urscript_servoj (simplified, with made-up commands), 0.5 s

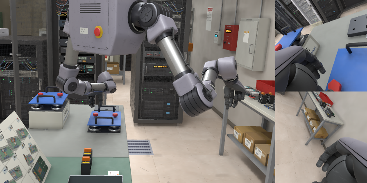R joints -10 38 126 26 -74 23, 429 -381 303, 0 0 -100, 100 0 0, 31, tips 15 24 125, 22 69 125, 5 69 125, -11 40 66, -27 37 59. L joints -9 14 93 -23 -86 95, 342 463 127, 0 0 -100, 1 -100 0, 37, tips 21 -21 124, 23 -75 126, 5 -71 125, -12 -41 58, -28 -40 52. Torso joints 739. Base. Camera -857 -936 668, 73 64 -23, 67 -75 4
right: servoj([-0.1828, 0.6679, 2.2041, 0.4536, -1.2892, 0.3954])
right: rq_move(174)
right: set_thumb([0.015, 0.024, 0.125])
right: set_index([0.022, 0.069, 0.125])
right: set_middle([0.005, 0.069, 0.125])
right: set_ring([-0.011, 0.040, 0.066])
right: set_little([-0.027, 0.037, 0.059])
left: servoj([-0.1532, 0.2398, 1.6189, -0.4091, -1.4990, 1.6545])
left: rq_move(156)
left: set_thumb([0.021, -0.021, 0.124])
left: set_index([0.023, -0.075, 0.126])
left: set_middle([0.005, -0.071, 0.125])
left: set_ring([-0.012, -0.041, 0.058])
left: set_little([-0.028, -0.040, 0.052])
set_torso([0.739])
set_base([0.000, 0.000, 0.0000])

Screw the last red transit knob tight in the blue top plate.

right: servoj([-0.1828, 0.6680, 2.2042, 0.4527, -1.2892, 0.3954])
right: rq_move(173)
right: set_index([0.022, 0.070, 0.125])
right: set_middle([0.005, 0.069, 0.126])
left: servoj([-0.3334, 0.3897, 2.0196, -0.2750, -1.6395, 1.5244])
left: rq_move(105)
left: set_thumb([0.015, -0.011, 0.124])
left: set_index([0.024, -0.082, 0.125])
left: set_middle([0.005, -0.082, 0.125])
left: set_ring([-0.012, -0.040, 0.065])
left: set_little([-0.027, -0.038, 0.059])
set_base([0.000, 0.000, 0.0001])
